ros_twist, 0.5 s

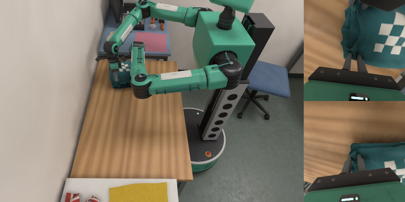R 630 -62 73, -7 23 -97, 19 -95 -24, 19. L 499 -102 66, 6 7 -100, 19 -98 -6, 18. Base. Camera 499 923 999, -8 -64 -76, -100 6 5

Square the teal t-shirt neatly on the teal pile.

right_twist: {linear: {x: 0.001, y: -0.011, z: -0.002}, angular: {x: -0.14, y: -0.02, z: 0.00}}
right_gripper: {position: 0.005}
left_twist: {linear: {x: 0.002, y: -0.012, z: -0.001}, angular: {x: -0.02, y: 0.00, z: 0.00}}
left_gripper: {position: 0.005}
cmd_vel: {linear: {x: 0.000, y: 0.000}, angular: {z: 0.000}}
